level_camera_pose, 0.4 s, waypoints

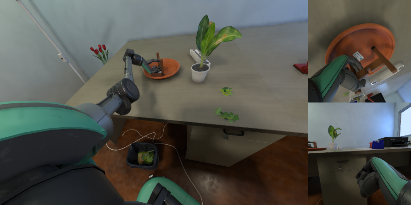R 333 502 -38, -31 57 76, 60 -51 62, 0, tips 21 44 81, 18 47 124, 7 44 75, -10 40 66, -22 39 60. L -14 355 678, 97 5 23, 5 -100 -2, 31, tips 15 -24 124, 24 -69 125, 7 -70 126, -10 -40 65, -21 -39 58. Base. Head 38 36. Camera 1180, -12 73 67, 99 16 0
R583625241469557576560449562000t500500500i500500500m500500500r500500500l500500500 L497589419597505523505400498031t500500500i500500500m500500500r500500500l500500500 B500500500 E500500

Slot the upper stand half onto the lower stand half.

Rt501500500i500499500r500500501 L486584417597506522506400499031i500499500r500500501l501500501
